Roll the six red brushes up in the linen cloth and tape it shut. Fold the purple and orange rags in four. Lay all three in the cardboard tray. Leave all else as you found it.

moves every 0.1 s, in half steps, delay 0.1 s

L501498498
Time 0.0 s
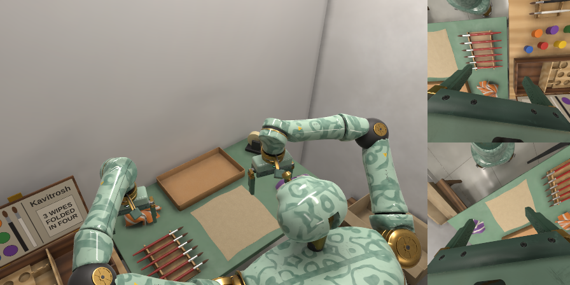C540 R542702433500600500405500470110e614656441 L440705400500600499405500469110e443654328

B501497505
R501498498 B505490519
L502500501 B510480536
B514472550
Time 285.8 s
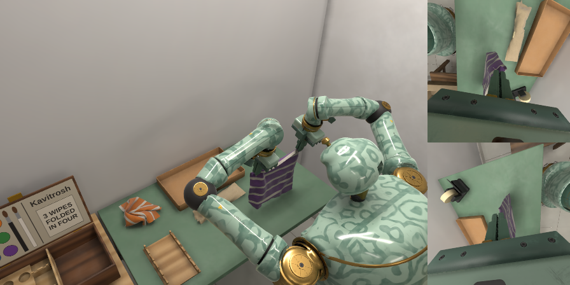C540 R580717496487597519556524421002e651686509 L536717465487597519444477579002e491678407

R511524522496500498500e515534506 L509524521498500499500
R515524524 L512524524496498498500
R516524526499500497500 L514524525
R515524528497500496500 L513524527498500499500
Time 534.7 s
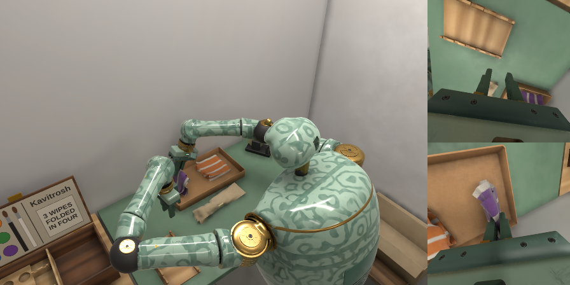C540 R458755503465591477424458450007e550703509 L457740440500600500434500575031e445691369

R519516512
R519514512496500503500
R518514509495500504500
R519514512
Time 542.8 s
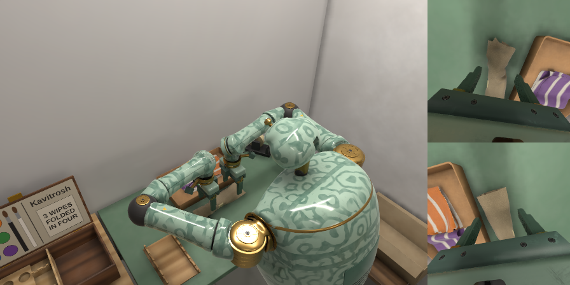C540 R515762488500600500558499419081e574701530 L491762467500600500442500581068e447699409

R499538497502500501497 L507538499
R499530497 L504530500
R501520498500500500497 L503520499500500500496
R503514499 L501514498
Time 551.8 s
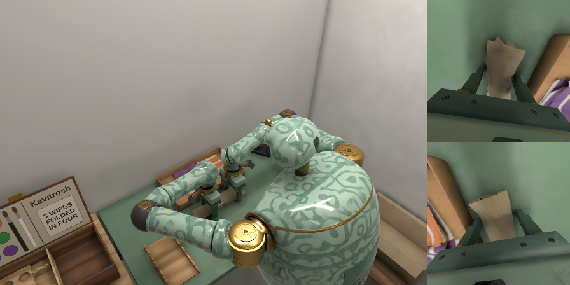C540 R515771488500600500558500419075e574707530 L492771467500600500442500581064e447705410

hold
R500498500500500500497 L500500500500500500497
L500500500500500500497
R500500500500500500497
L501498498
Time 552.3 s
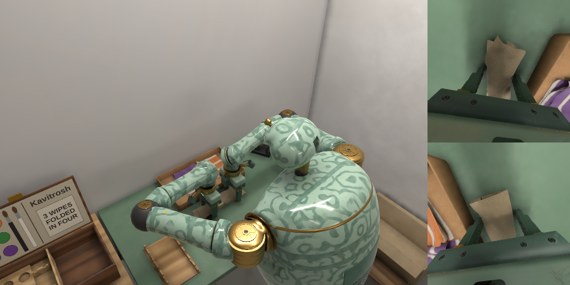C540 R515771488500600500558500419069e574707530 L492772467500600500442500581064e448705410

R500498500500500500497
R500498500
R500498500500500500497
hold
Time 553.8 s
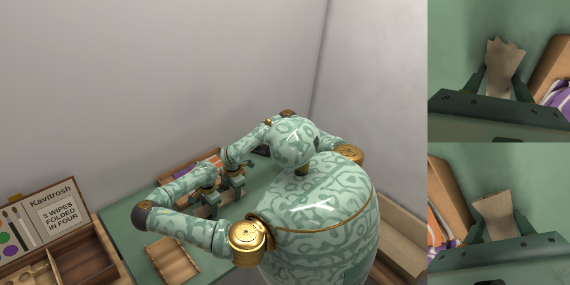C540 R515771488500600500558500419063e574707530 L492771467500600500442500581061e447705410

hold
hold
hold
hold
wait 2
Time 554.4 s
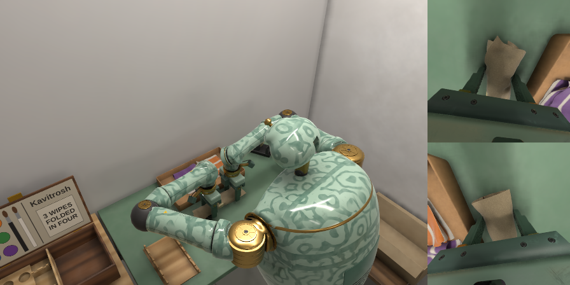C540 R515771488500600500558500419063e574707530 L492771467500600500442500581061e447705410

hold
hold
hold
hold
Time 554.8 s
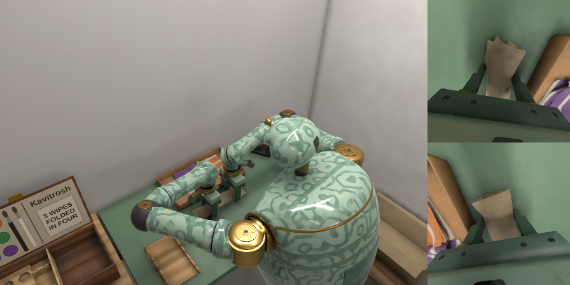C540 R515771488500600500558500419063e574707530 L492771467500600500442500581061e447705410

hold
hold
hold
hold
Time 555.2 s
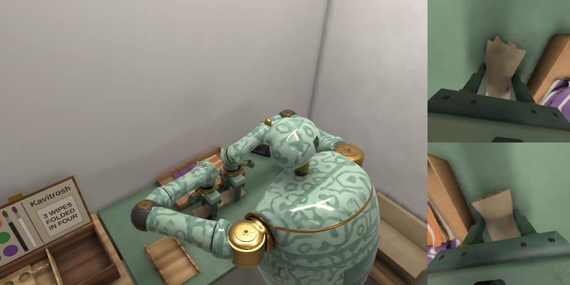C540 R515771488500600500558500419063e574707530 L492771467500600500442500581061e447705410

hold
hold
hold
hold
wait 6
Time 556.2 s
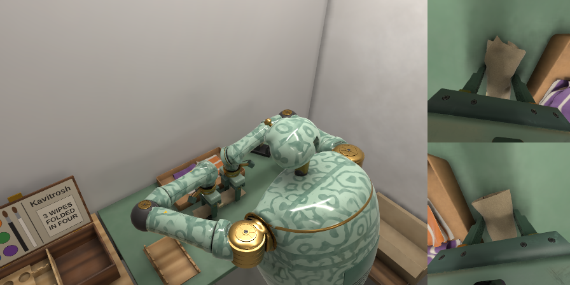C540 R515771488500600500558500419063e574707530 L492771467500600500442500581061e447705410

hold
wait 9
R501500498500500500497 L500498500500500500497
R501500498500500500508
R500500500500500500497 L501500498500500500497
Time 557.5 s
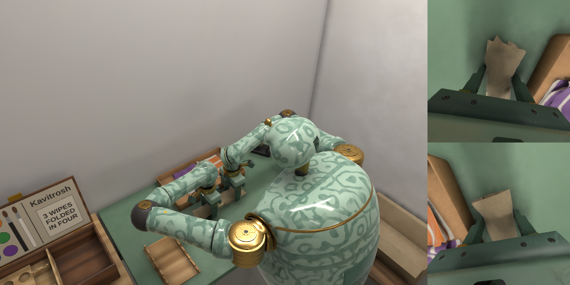C540 R515771488500600500558500419060e574707530 L492771467500600500442500581058e447705410

L501500498
R500498500500500500497
hold
hold
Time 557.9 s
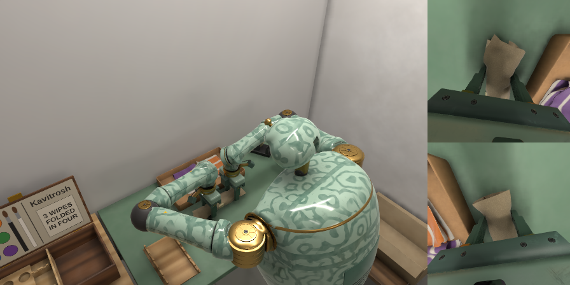C540 R515771488500600500558500419054e574707530 L492772467500600500442500581055e447705410

R501500498502500501497
R500500500
R500498500500500500497
hold
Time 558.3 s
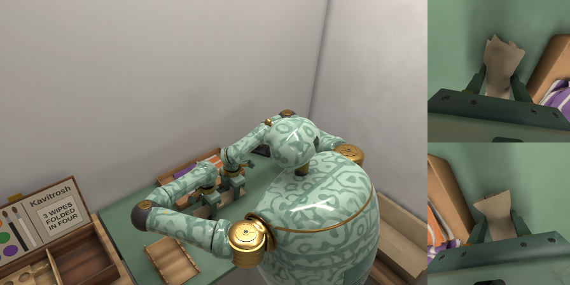C540 R515771488500600500558500419048e573707530 L492772467500600500442500581055e447705410

hold
hold
hold
hold
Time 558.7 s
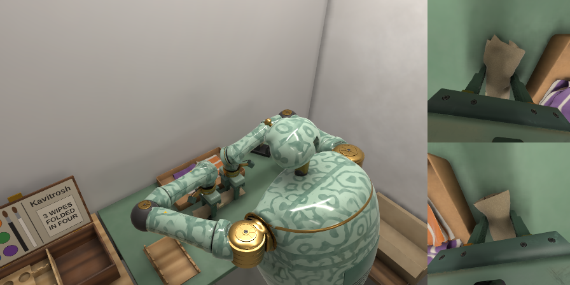C540 R515771488500600500558500419048e573707530 L492772467500600500442500581055e447705410

R502500501500500500503
hold
R501500498499500502497
R501498498
R500498500500500500500
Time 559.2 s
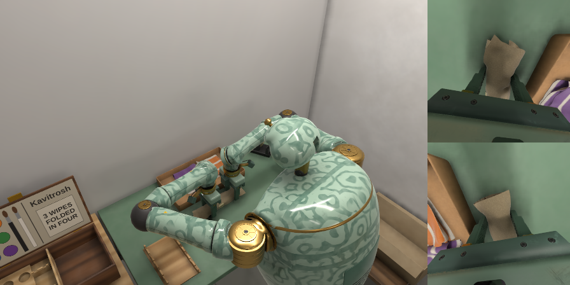C540 R515772488500600500558500419048e574708530 L492772467500600500442500581055e447705410

hold
hold
hold
R501500498500500500503
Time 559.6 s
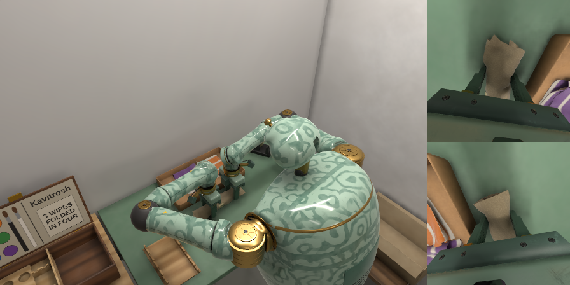C540 R515771488500600500558500419048e574707530 L492772467500600500442500581055e447705410

hold
R501498498500500500497
hold
hold
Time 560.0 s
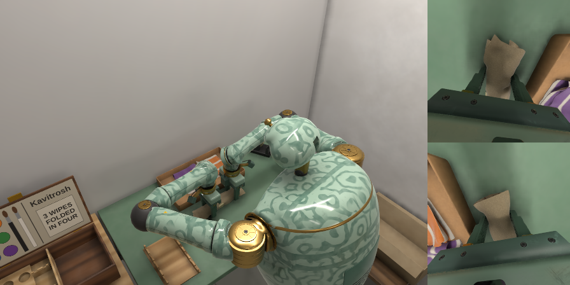C540 R515771488500600500558500419048e574707530 L492772467500600500442500581055e447705410

R502500501
hold
hold
R501498498500500500503
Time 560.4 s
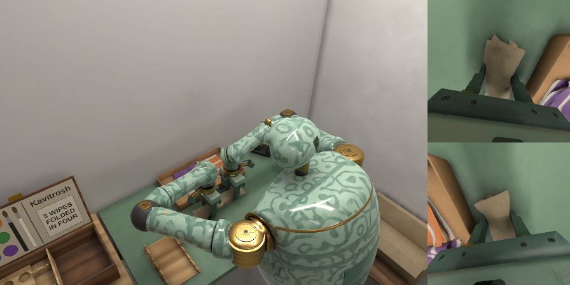C540 R515771488500600500558500419048e574707530 L492772467500600500442500581055e447705410

hold
R500500500500500500497
R500500500
hold
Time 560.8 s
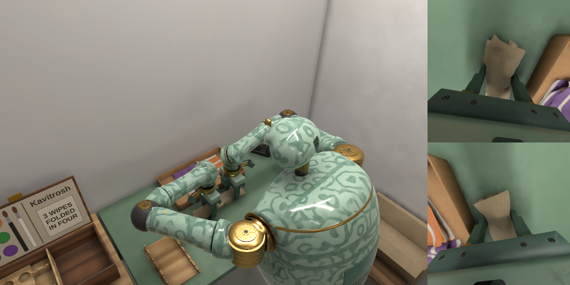C540 R515772488500600500558500419048e574708530 L492772467500600500442500581055e447705410

hold
hold
hold
hold
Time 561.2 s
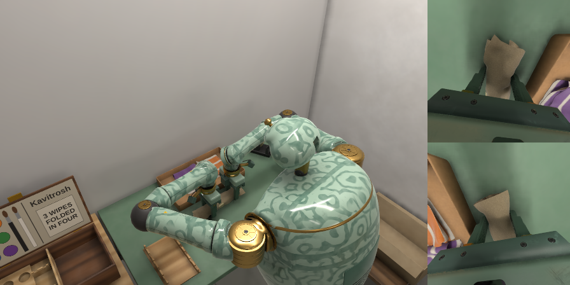C540 R515771488500600500558500419048e574707530 L492772467500600500442500581055e447705410

R501498498502500501503
hold
R500498500500500500497
R500500500
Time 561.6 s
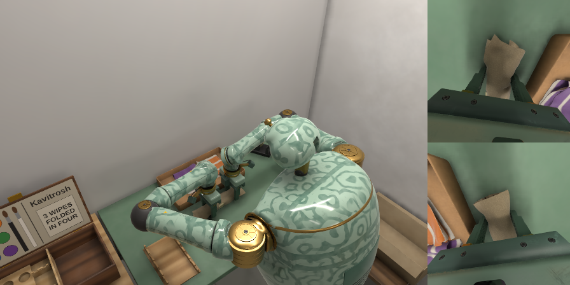C540 R515771488500600500558500419048e574707530 L492772467500600500442500581055e447705410

hold
hold
hold
hold
